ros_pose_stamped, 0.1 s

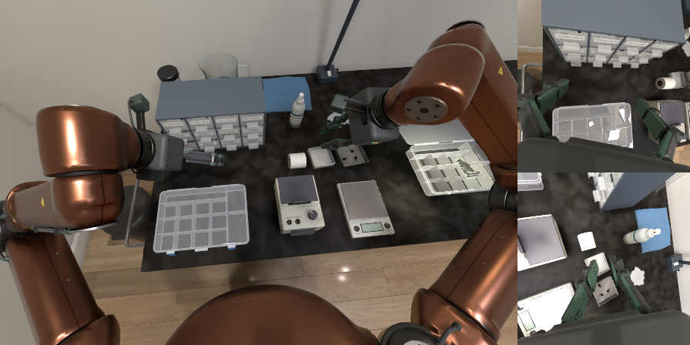R 642 -218 885, 38 18 -91, 92 0 38, 28. L 614 132 886, 41 -22 -88, -28 -96 11, 138. Camera 345 -6 1324, 43 -4 -90, -9 -100 0
right_pose: {position: {x: 0.6423, y: -0.2180, z: 0.8848}, orientation: {x: 0.677, y: 0.704, z: 0.199, w: 0.076}}
right_gripper: {position: 0.0283}
left_pose: {position: {x: 0.6136, y: 0.1318, z: 0.8855}, orientation: {x: 0.963, y: -0.124, z: 0.226, w: 0.084}}
left_gripper: {position: 0.1380}

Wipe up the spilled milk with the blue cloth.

right_pose: {position: {x: 0.7104, y: -0.2448, z: 0.8872}, orientation: {x: 0.757, y: 0.618, z: 0.208, w: 0.048}}
left_pose: {position: {x: 0.6136, y: 0.1317, z: 0.8852}, orientation: {x: 0.963, y: -0.124, z: 0.225, w: 0.084}}
